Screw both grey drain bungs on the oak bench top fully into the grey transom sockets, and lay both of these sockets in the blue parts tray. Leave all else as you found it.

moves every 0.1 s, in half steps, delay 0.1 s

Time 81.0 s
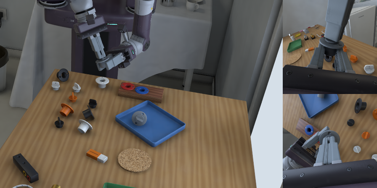C533 R483669554540589479418526450003e438579620 L485674549447503415425545548027e516605606

R499498502488476506500
R499498502476448513500
R499498502465426517500
R499498502462414519500
R498498504465422518500
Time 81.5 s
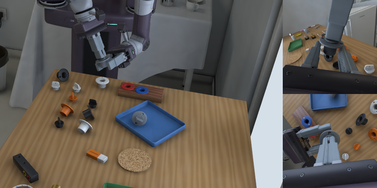C533 R483669553541589479447505415003e438580620 L485674549448503415424545548042e515604606

R500498504471438515500 L499498502500500500474
R499498502485466508500
R499498502499496502500
R499500502515536492500
R499500502532570484500
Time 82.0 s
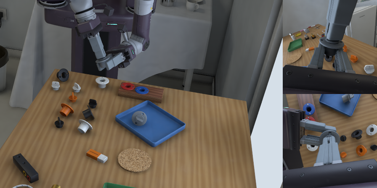C533 R483669554541589480477488403003e438580620 L485674549448503415424545548027e515604606

R499498502538584481500
R499498502538584481500
R499500502533570482500
R500500500524554487500
R500498500512530493500
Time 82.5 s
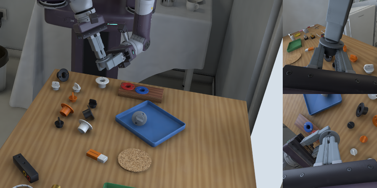C533 R483669554541589480421523443003e438580620 L485674549447504415425545549028e516604607

R501498503504510497500
hold
hold
L499498502500500500515
R499498502497498501500
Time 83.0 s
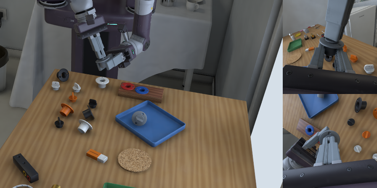C533 R483669554540589480417526451003e438579620 L485674549447504415425545548027e516604607

R499498502487474505500
R499498502474446512500
R499498502465426518500
R499498502461414521500
R499498502465420518500
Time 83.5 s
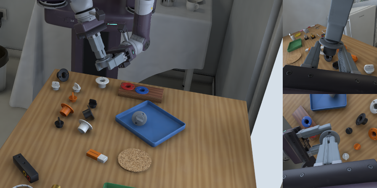C533 R483669554540589479446505416003e438580620 L485674549448504415425545548042e516604607

R499498502471436515500 L499498502498498499474
R499498502483464507500
R499498502497496501500 L499498502499500502500
R499498502517536493500
R499498502533570482500
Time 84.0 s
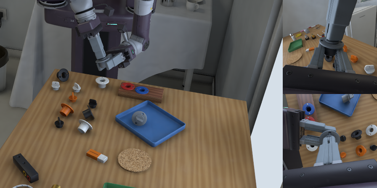C533 R483669554540589479477488403003e438580620 L485674549448503415424545547027e515605606

R499498502539584479500 L499498502500500500500
R499498502538584481500
R499498502532572484500
R501500503524552487500
R499498502512530493500
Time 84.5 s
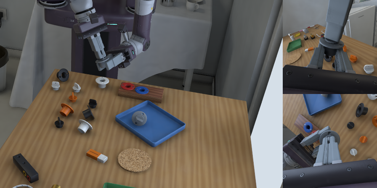C533 R483669554541589480421523443003e438580620 L485674549447503415425544549028e516604606

R499498502
hold
hold
R499498502501502498500 L499498502500498500515
R499498502500498500500
R499498502488476506500
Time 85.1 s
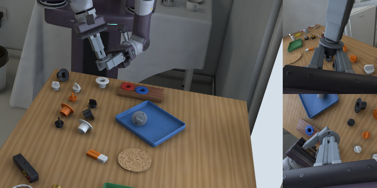C533 R483669554541589479417526451003e438580620 L485674549448503415424545548028e515605606

R499498502474448512500
R499498502465426518500
R499498502461414521500
R499498502465420518500
R499498502471436515500 L499498502500500500474
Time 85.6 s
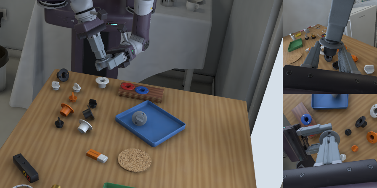C533 R483669554540589479453500412003e438580620 L485674549448503414424545548042e515605606

R499498502485466508500
R499498502497496501500
R499500502515534492500
R499500502532570484500
R499498502539586479500 L499498502498500499500
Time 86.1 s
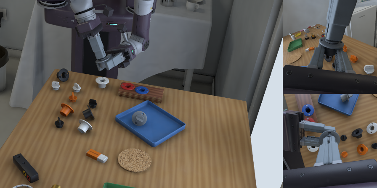C533 R483669553541589479471491405003e438580620 L485674549448503415424544548028e515604606

R501498503539584479500
R501498503532570484500
R499498502523552489500 L501498503
R499498502514530493500
hold
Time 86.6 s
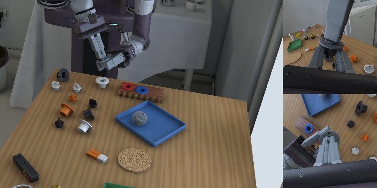C533 R483669554540589479419524447003e439579620 L485674549448503415425545548028e516604606

hold
R499498502 L499498502500500500515
R499498502498496499500
R499498502486472507500
R499498502473442514500
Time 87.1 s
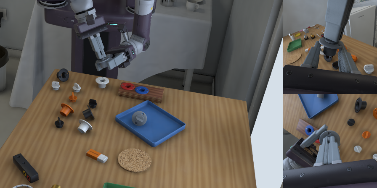C533 R483669554541589480417526450003e438580620 L485674549447504415425545548042e516604607

R499498502465422518500
R499500502459410520500 L500500500
R499498502457406521500
R499498502456406523500e502496496 Le499502502
R499498502456406523500
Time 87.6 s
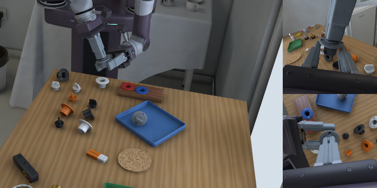C533 R483669553541589479474490404003e438580620 L485675548448503415425545548042e516605606

R498498504456404523500
R499498502456404523500
R499498502458406522500
R499498502457404524500
R499498502456404523500
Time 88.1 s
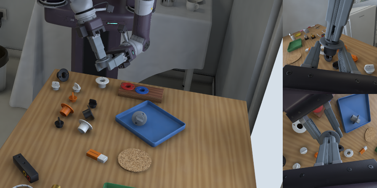C533 R483669554541589479562457435003e438580620 L485675549448503415425545548042e516605607

R501498503457406521500
R499498502456406523500
R499498502456406523500
R499498502456404523500
R499498502456404523500
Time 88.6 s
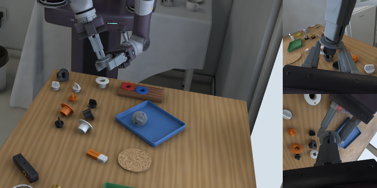C533 R483669554540589479589466530003e438581621 L485675549448503415425545548042e516605607

R499498502456406523500
R498498504457406524500
R499498502456404523500
R499498502456404523500
R499498502457408521500
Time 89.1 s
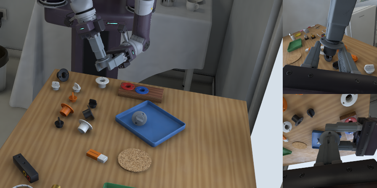C533 R483670554541589479528510596003e438582621 L485675549448503415425545548042e516605607

R499498502462418519500
R499498502467432518500 L499498502500500500474
R499498502481460511500
R499498502497494501500
R499498502516536490500
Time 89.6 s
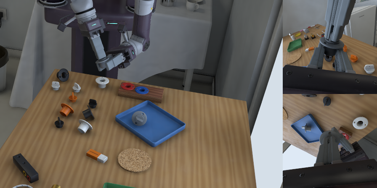C533 R483669553540589479459538583003e438583622 L485675548448503415425545548027e515605607

R499498502534574481500
R499498502542592478500
R499498502544598477500
R501500503543598476500
R501500503543598474500 L502498501499496502500
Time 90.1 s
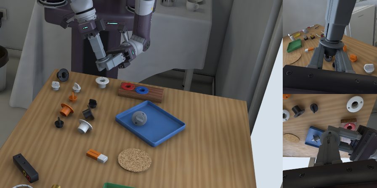C533 R483669554540589480524511596004e438582621 L485675549447504416426545549028e516605607

R499498502543598474500
R499500502543598476500
R500498500543598476500
R499498502543598474500
R499498502543598474500
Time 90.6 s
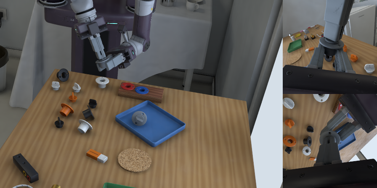C533 R483670554540589480589468534003e438581621 L485675549447503415425546548027e516605607

R499500502544596477500
R499500502543596476500
R501500503544598477500
R501500503545598475500
R499500502543596474500 L499496502
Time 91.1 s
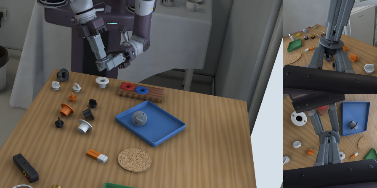C533 R484670553540589479558458430003e439580620 L485675549448504415425545548027e516605607

R499500502544598477500
R501500503546596478500
R501500503544598477500
R499500502544596477500
R499500502544594477500
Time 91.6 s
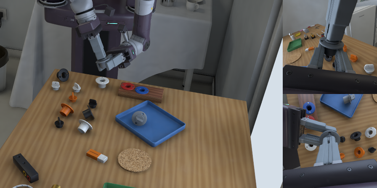C533 R484670553541589479467493406003e439579620 L485675549447504415425545548028e516605607

R499500502542590478500
R499500502533574482500
R499500502525552490500
R501500503514530493500
hold
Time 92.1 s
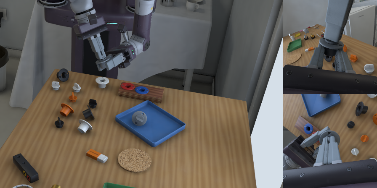C533 R484670553540589479418525449003e439579619 L485675549448504415425545548028e516605607

R499498502
hold
hold
hold
R499500502500500500523
hold
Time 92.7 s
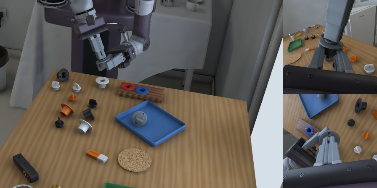C533 R484670553541589479417526450003e439579619 L485675549448503415425545548027e516605607

hold
hold
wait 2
R489474508500500500509e490496517
R476450513500500500518
R462446515
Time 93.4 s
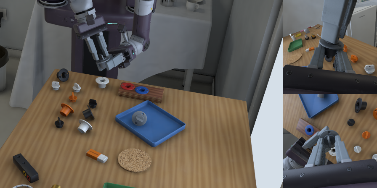C533 R483668554541589479417526450031e438579621 L485675548448503415424545548027e515605607

R452452512 L503498499501498498500
R449466509 L520504485510490494500
R455478505 L540508472518482486500
R474488503 L550510469523478484500
L552508470524476487500
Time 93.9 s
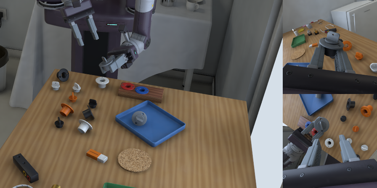C533 R471657556541589479417526450044e431573628 L489676545454511412424546545027e516602609

L553508472525474490500
L552508470527474491500
L552508470528474493500
L551506471526472497500
L551506473525472499500
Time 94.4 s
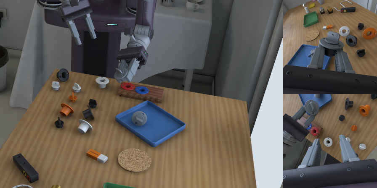C533 R470657556541589479417526450044e431573628 L504679536477536410418543538027e517593613

L549506472526474501500
L548506474524474505500
L547504476523472507500
L546506478524474509500
R498498504 L544504477524474509500
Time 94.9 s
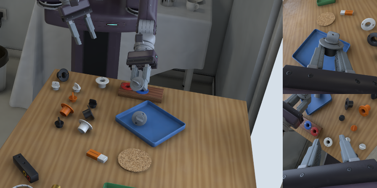C533 R470657556541589479417526450044e431573628 L518681528497557418409532525027e518590613

L545504475524476509500
R499498502 L545506475523478511500
L551508473526480510500
L551510471530484508500
L547520476528484511500
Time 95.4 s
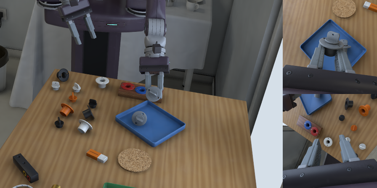C533 R470657556541589479417526450044e431573628 L532684519507577437402517509027e523595607

L536532486524482514500
L518544495523480518500
L503546504518482518500
L497526505510490511500
L498506504
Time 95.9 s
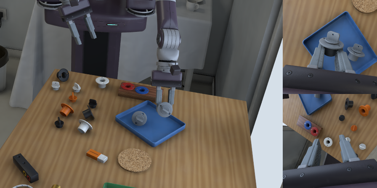C533 R470657556541589479417526450044e431573628 L538694516503589455400502496027e527605600

hold
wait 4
R497498501
hold
hold
hold
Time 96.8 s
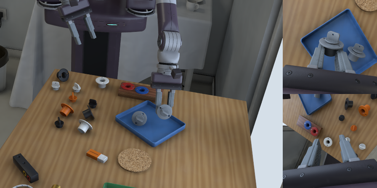C533 R470657556541589479417526450044e431573628 L538695517502590457400500495027e527606600

R499498502 L499524502511500501500
L497550501519500502500
L498550499514500502500
L499536502507500499500
L498516504
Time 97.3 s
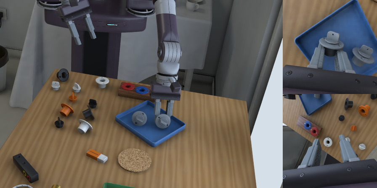C533 R470657556541589479417526450044e431573628 L538705516501594467400499495027e528615596

L498504504500500500500
hold
hold
L498504504502500501511
hold
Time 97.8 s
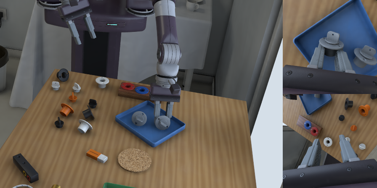C533 R470657556541589479417526450044e431573628 L538705516501594466400500495027e528617595

hold
hold
L500494504
L498472513
L498444519
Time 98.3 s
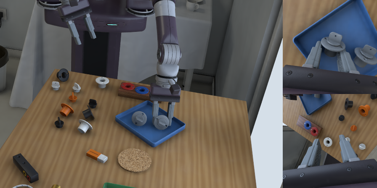C533 R470657556541589480417526450044e431573628 L538703517501594467400500495038e528615596

L499422526
L498412528
L499412521
L498420517
L499432511
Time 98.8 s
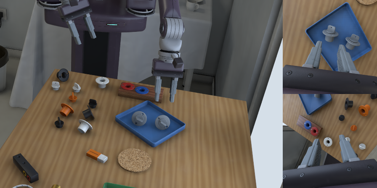C533 R470657556541589480417526450044e431573628 L538684523501594466400500495038e527601603

L500444509
L499466506
L498488504
hold
hold
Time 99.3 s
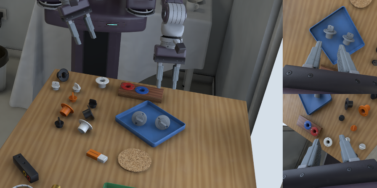C533 R470657556541589479417526450044e431573628 L538674524501594467400499495038e526595607

hold
hold
hold
hold
hold
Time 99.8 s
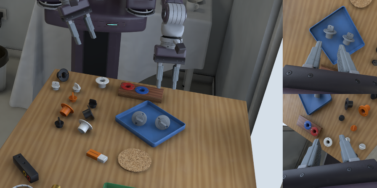C533 R470657556541589479417526450044e431573628 L538674524501594467400499495038e526595607

hold
hold
hold
hold
hold
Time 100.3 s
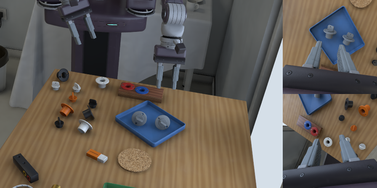C533 R470657556541589479417526450044e431573628 L538674524501594467400499495038e526595607

done
